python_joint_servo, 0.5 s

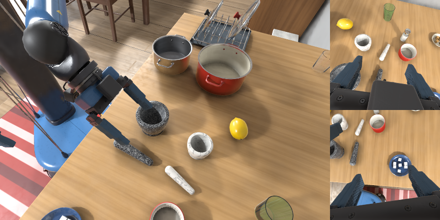R joints 13 12 104 17 -95 147, 574 -260 1054, 40 21 -89, 43 -90 -2, 94. L joints -32 24 66 -37 -59 55, 661 -18 989, 71 16 -69, 22 -98 0, 94. Torso joints 822. Camera 851 -164 1360, -34 47 -81, 79 61 2
right.servo_j([0.224, 0.213, 1.816, 0.305, -1.656, 2.558])
right.gripper.move(0.094)
left.servo_j([-0.566, 0.425, 1.154, -0.642, -1.037, 0.964])
left.gripper.move(0.094)
torso.move(0.822)

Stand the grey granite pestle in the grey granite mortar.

right.servo_j([0.225, 0.214, 1.815, 0.305, -1.656, 2.558])
left.servo_j([-0.565, 0.425, 1.153, -0.642, -1.035, 0.965])
torso.move(0.770)
